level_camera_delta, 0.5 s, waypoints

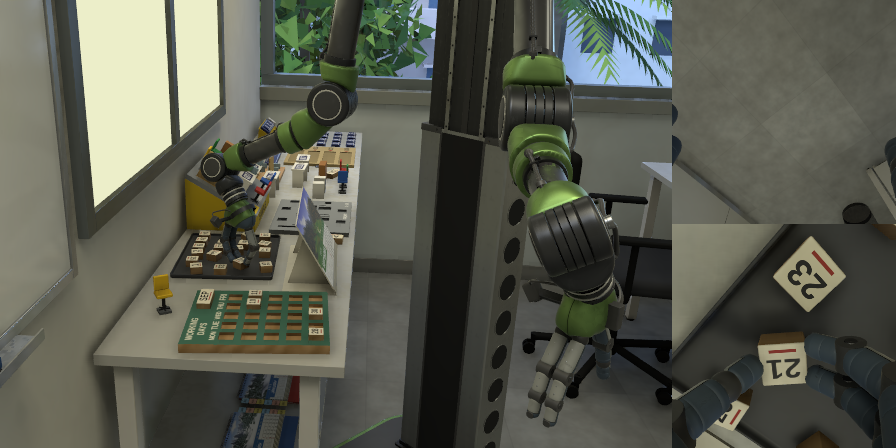R -224 682 1665, 0 100 0, -77 0 64, 25, tips 0 -22 145, 12 21 147, -12 20 147. L 318 486 776, 0 100 0, 74 0 67, 126, tips 0 75 145, 12 -74 147, -12 -74 147. Base. Camera 720, 1 33 94, 100 -3 0

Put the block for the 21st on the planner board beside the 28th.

R508453449500469503486t500511496i500491497m500490497 L501501499500500500500 B500500500
